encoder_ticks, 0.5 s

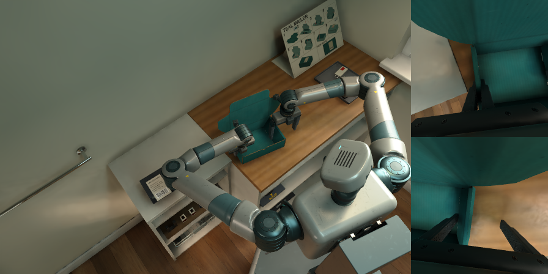R joints 88 34 -99 107 -95 81 -106, 570 -143 29, 0 1 -100, -1 -100 -1, 124. L joints 80 33 -92 117 -115 85 -95, 567 116 17, 23 -1 -97, 1 -100 1, 9. Torso joints 687. Base. Camera -187 477 1455, 53 -15 -84, -39 -92 -9
3046,2439,927,3266,973,2965,841,124,2953,2428,1001,3380,743,3020,971,9,687,0,0,2048

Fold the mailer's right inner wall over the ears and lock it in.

3049,2431,914,3325,882,2955,918,86,2941,2424,992,3371,731,3012,970,7,686,0,0,2048
